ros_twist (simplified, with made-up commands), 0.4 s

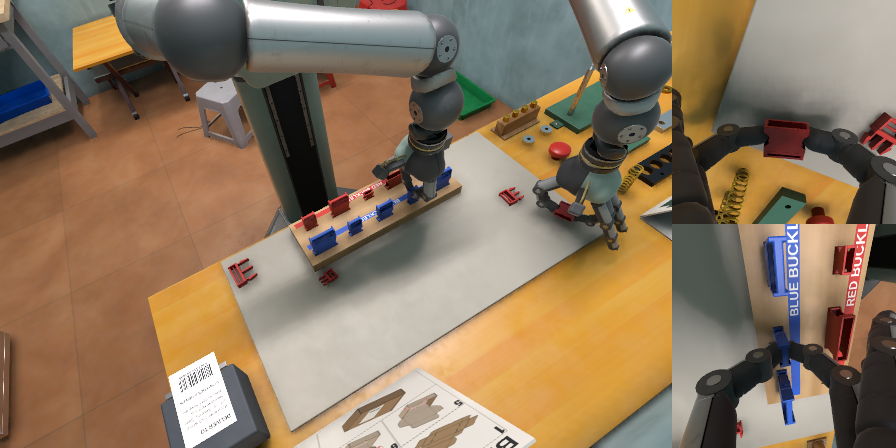R 454 67 72, -17 1 -99, -98 -2 17, 0, tips 0 -8 143, 23 83 143, 0 6 145, -23 80 144. L 644 286 32, 1 2 -100, -92 -39 -1, 28, tips 0 25 128, 23 -90 139, 0 -21 130, -23 -91 138. Base. Camera 841 -244 646, -56 20 -80, 48 87 -12

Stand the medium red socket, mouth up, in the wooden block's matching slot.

right_twist: {linear: {x: 0.000, y: 0.000, z: 0.000}, angular: {x: 0.00, y: 0.00, z: 0.00}}
right_gripper: {position: 0.000}
right_thumb: {thumb_x: 0.000, thumb_y: -0.028, thumb_z: 0.020}
right_index: {index_x: 0.000, index_y: -0.002, index_z: 0.004}
right_middle: {middle_x: 0.000, middle_y: 0.038, middle_z: 0.035}
right_ring: {ring_x: 0.000, ring_y: -0.006, ring_z: 0.002}
left_twist: {linear: {x: 0.000, y: -0.001, z: 0.011}, angular: {x: 0.00, y: 0.00, z: 0.00}}
left_gripper: {position: 0.013}
left_thumb: {thumb_x: 0.000, thumb_y: 0.000, thumb_z: 0.000}
left_index: {index_x: 0.000, index_y: 0.015, index_z: 0.008}
left_middle: {middle_x: 0.000, middle_y: 0.000, middle_z: 0.000}
left_ring: {ring_x: 0.000, ring_y: 0.010, ring_z: 0.008}
cmd_vel: {linear: {x: 0.000, y: 0.000}, angular: {z: 0.000}}
